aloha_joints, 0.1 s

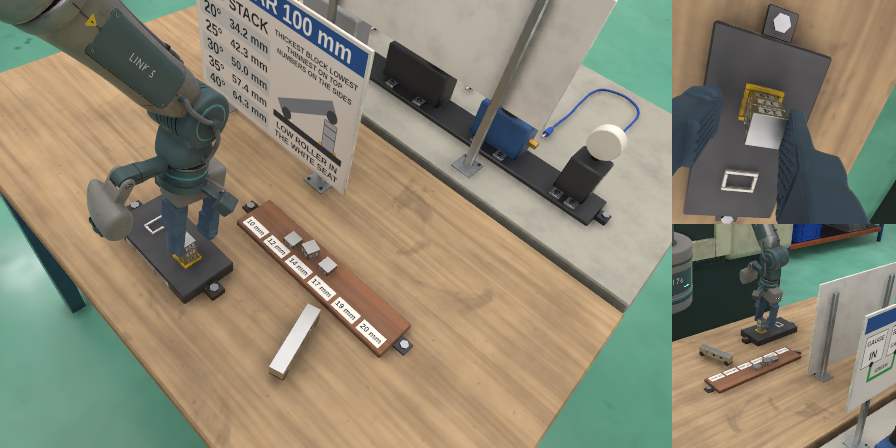R joints 3 52 95 3 44 -81, 569 -18 75, -19 5 -98, -95 24 20, 44. Torso joints 320. Camera 246 -391 742, 59 22 -78, 49 -86 12
[0.052, 0.912, 1.650, 0.056, 0.769, -1.418, 0.49, 0.320]

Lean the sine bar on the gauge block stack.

[0.052, 0.905, 1.655, 0.056, 0.772, -1.417, 0.49, 0.320]
